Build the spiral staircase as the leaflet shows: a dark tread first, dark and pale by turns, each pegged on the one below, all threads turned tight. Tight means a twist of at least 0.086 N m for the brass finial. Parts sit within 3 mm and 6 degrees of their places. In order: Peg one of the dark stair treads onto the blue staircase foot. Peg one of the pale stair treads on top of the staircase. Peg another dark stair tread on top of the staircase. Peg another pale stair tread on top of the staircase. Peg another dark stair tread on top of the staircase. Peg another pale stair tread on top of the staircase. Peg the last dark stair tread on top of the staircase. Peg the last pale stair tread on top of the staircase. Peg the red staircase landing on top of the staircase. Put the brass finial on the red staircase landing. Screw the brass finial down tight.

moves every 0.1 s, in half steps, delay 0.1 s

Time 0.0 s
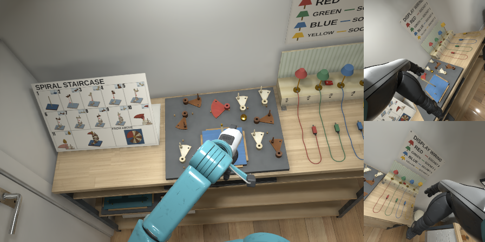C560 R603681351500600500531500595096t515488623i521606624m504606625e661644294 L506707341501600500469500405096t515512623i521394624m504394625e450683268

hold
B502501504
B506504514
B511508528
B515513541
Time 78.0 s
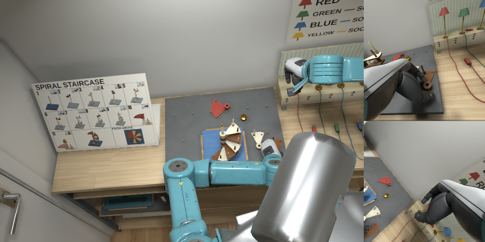C560 R555719401500600500476500597016t515525624i516569625m506544574e634681369 L547780372537591517541500409017t515476624i515431625m506457574e466733337

Lt500499501i500501501
Lt500496500i500503500
Li500504500
Lt500495500i500505500
Lt500496500
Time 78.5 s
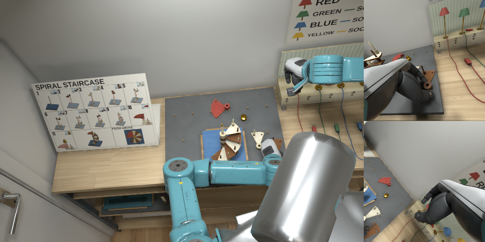C560 R555719401500600500476500597016t515525624i516569625m506544574e634681369 L547780372537591517541501409012t515472624i515433625m506457574e466733337

Lt500496500i500505500
Lt500496500i500506500
Lt500501500i501507500
Li501507500
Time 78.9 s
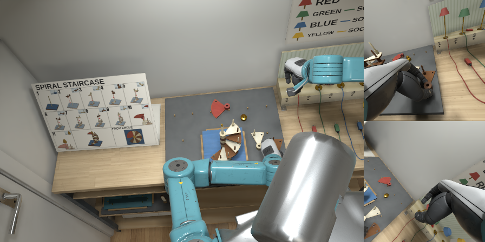C560 R555718401500600500476500597016t515525624i516569625m506544574e634681369 L547780372537591517541501409008t515470625i515436626m506457574e466733337

Lt500496499i501506498
Lt501488497i501509496m500500498
Lt501482495i502514494m500500497
L502498498t501482495i502515495
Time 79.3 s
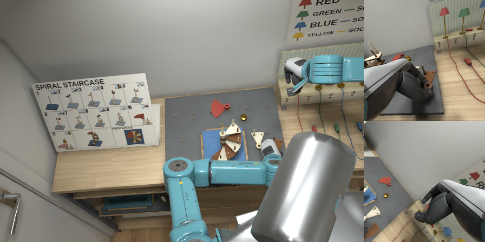C560 R555719401500600500476500597016t515525624i516569625m506544574e634681369 L547780372537591517541500409006t515469624i516439625m506457572e466733337

L500476500m500500497
L496448502m500500497
L476422507500506500500i503516494m500500497e471458513
L456408512500514500500m500500497e442440510
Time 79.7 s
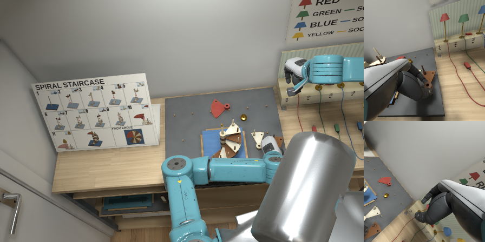C560 R555719401500600500476500597016t515525624i516569625m506544574e634681369 L545770372538591516539500408006t515468624i515438626m507457569e464729339

L435408517500520500500t502486496i503515495m500500497e416434496
L421416519500524500500t502485495i502516495m500500497e399436478
L413422520500526500500t502484495m500500497e394436462
L411426520498528500500
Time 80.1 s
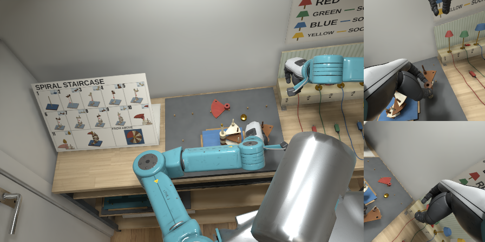C560 R555719401500600500476500597016t515525624i516569625m506544574e634681369 L529751376540591510523500403006t515468624i516438626m507456565e444715335

L411428522500530500500m500499498
L409432522500530500500t502486496i503515495
L409436522500528502500t502488496i502513496
L415442520500526502500t502486496i503515495m500499499
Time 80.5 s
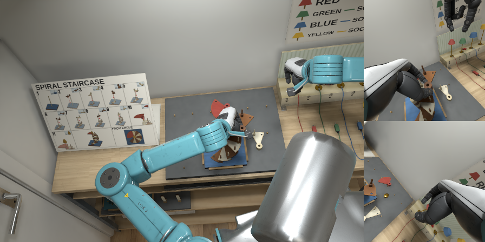C560 R555719401500600500476500597016t515525624i516569625m506544574e634681369 L510736380540591501502500400006t516468624i516438626m507456563e426704322

L433464517500520500500t502484495i502516494
L454486512500514500500
L476500505498508500500
Lt501489497i502511497
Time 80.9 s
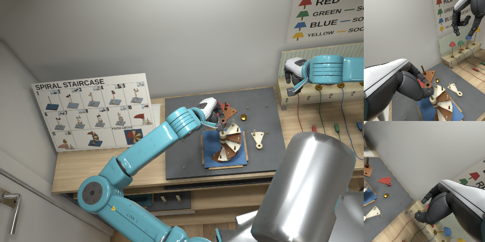C560 R555719401500600500476500597016t515525624i516569625m506544574e634681369 L499731382540591496490500400007t516468624i515439625m507455563e420701315

L500502500500500500500t500493498i501507498
hold
Lm500500501
L500502500502504498500
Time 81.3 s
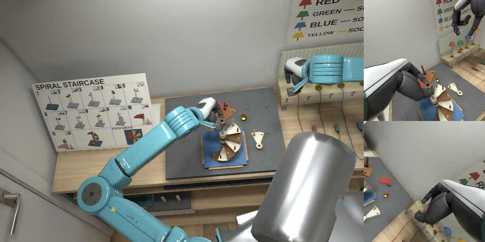C560 R555719401500600500476500597016t515525624i516569625m506544574e634681369 L499732382541591496490500400007t515469624i515438626m507455563e420702315

L498506502504508496500
L498510502502508496500
L500514500
L502516500
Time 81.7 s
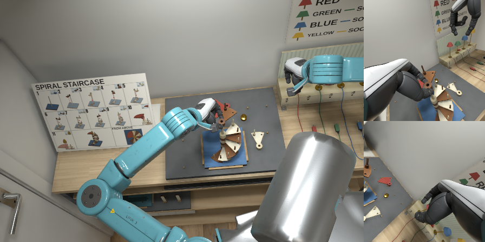C560 R555719401500600500476500597016t515525624i516569625m506544574e634681369 L499734383542590495485502401007t515469624i515438626m507455563e420703314

L500516500
L500518500
L500520500
L500526500
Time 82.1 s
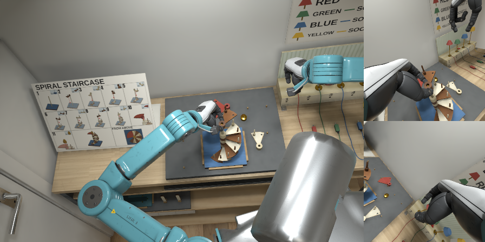C560 R555719401500600500476500597016t515525624i516569625m506544574e634681369 L499737383542590495485502401007t515469624i515438626m507455563e420705313

L500528500
L500520500
hold
hold
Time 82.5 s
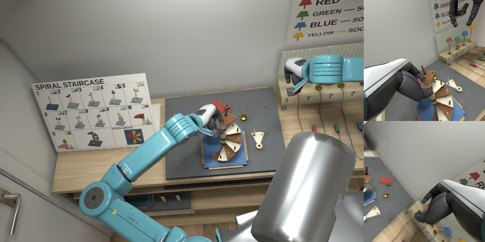C560 R555719401500600500476500597016t515525624i516569625m506544574e634681369 L499742383542590495485502401007t515469624i515438626m507455563e420707313

hold
L500500500500498500500
L500504502500496500500e500492502
L500508502500496500500e500496500
L500510500
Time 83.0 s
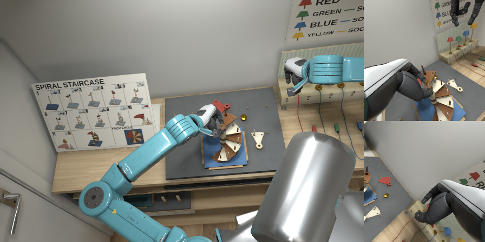C560 R555718401500600500476500597016t515525624i516569625m506544574e634681369 L499742383543590496488502401008t515469624i515438626m507455563e420707313

L500512500500504500500
L502508502500516500500
L502508502500518500500
L500510500
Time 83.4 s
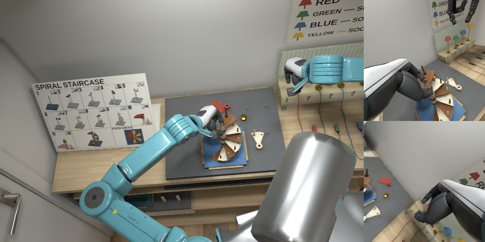C560 R555719401500600500476500597016t515525624i516569625m506544574e634681369 L499744383542590493480502402008t515469624i515438626m507455563e420707313

L500512500500500500500
L500512498500494500500
L500512498500488500500
L500512498500486500500
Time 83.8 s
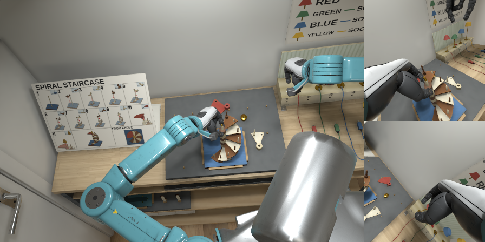C560 R555719401500600500476500597016t515525624i516569625m506544574e634681369 L499747383542590494483502401008t515469624i515438626m507455563e420709312

L500510498500486500500
L500510498500490500500
L500512500500494500500
L500510500500496500500
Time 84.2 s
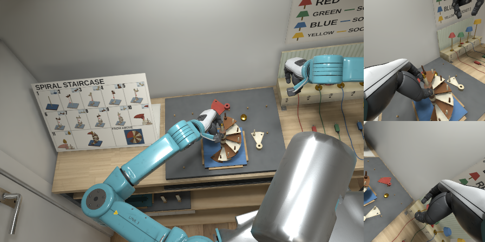C560 R555719401500600500476500597016t515525624i516569625m506544574e634681369 L499749383543590498491502400008t515469624i515438626m507455563e420710312

hold
Lt501492498
Lt502490498i502509498
Lt501491498i501508498
Lt500496499i500504499
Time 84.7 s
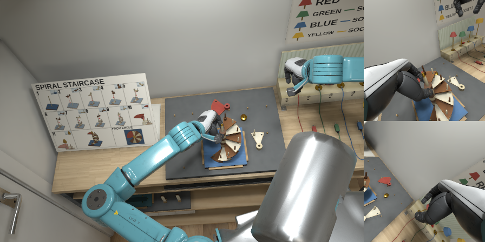C560 R555719401500600500476500597016t515525624i516569625m506544574e634681369 L499750383543590498492502400007t516468624i516438626m507455563e420711312

Lt500501500i499500500
L500500500t500502500i500499500
Lt500502500i500498500
Lt500502500i500498500
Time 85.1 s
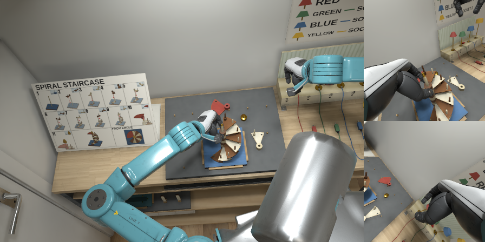C560 R555719401500600500476500597016t515525624i516569625m506544574e634681369 L499749383543590498492502400010t515470625i515436626m507455563e420711312

Lt500504500i500496500
Lt500504500i500494500m500501505
Li500494499m500500504
Lm500501507
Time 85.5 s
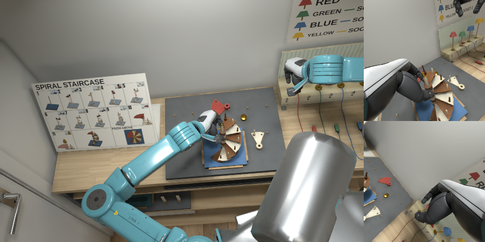C560 R555719401500600500476500597016t515525624i516569625m506544574e634681369 L499750383543590498492502400016t515474625i515431626m507455567e420711312

Li500499500m499500506
R496510496500504502500 Li500501500
R490526488498510506500 L500498500m500501503
R479546479497518512500 Lm500500502
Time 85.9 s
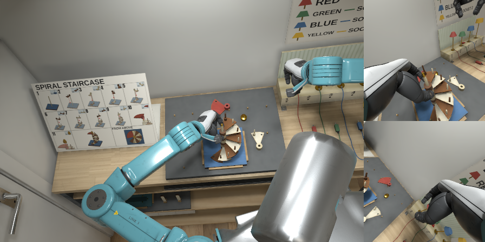C560 R554721400498600500479500598016t515525624i516569625m506544574e633682369 L499749383543590498492502400017t515475624i515430625m506456573e420711312

R471562471497526516500e479524515 L500496500
R467574467499530518500e473528517 L492484502m500500501
R467578465501532520500 L482468503496500500500
R464578463501532520500 L460448500496502502500
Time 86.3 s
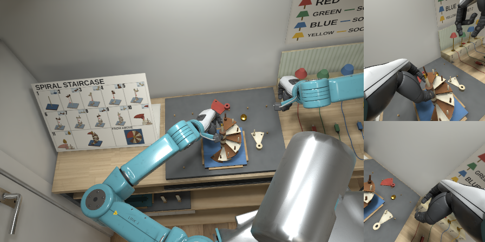C560 R547736393484599500500500600016t515525624i516569625m506544574e628688373 L497746383543590497492501400017t515475624i515430625m506456574e419708311

R464580463501532520500 L438436497498504504500
R464580463503532520500 L422428493500506506500
R464582463503532520500e443564514 L415428490500508508500
R467582465505530520500e440566509 L415430488500510508500e480464459
